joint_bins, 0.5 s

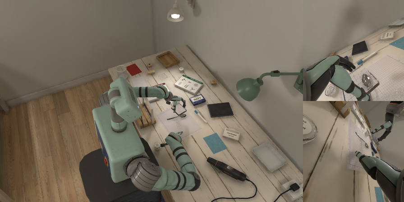R joints 51 15 -77 93 36 -75 56, 389 84 2, 17 -16 -97, 57 82 -4, 25, tips 47 87 62, 23 121 82, 4 129 85. L joints 17 53 -20 104 58 -57 60, 504 297 81, 9 -34 -94, -99 -12 -5, 67, tips 13 8 104, 18 -71 105, 4 -71 106. Torso joints 269. Base. Camera -72 -748 1462, 23 64 -74, 92 -40 -6

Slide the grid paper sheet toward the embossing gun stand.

125 125 125 118 121 138 125 80 128 128 128 128 128 128 128 127 129 128 128 128 127 128 128 127 162 128 128 128 128 128 128 128 128 128 128 128 128 128
